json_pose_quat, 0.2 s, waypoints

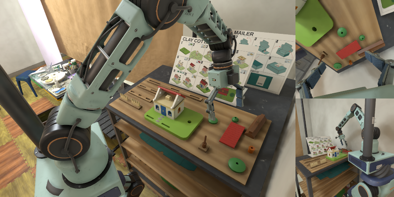R 567 -40 121, -3 -32 -95, 100 0 -3, 138. Base. Camera 113 -353 598, 30 74 -61, 89 -45 -11
{"arm": {"position": [0.567, -0.040, 0.121], "rotation": [0.106, 0.695, 0.700, -0.126], "gripper": 0.138}, "base": [0.000, 0.000, 0.000]}

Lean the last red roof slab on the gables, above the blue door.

{"arm": {"position": [0.577, -0.065, 0.099], "rotation": [0.126, 0.644, 0.745, -0.118]}}
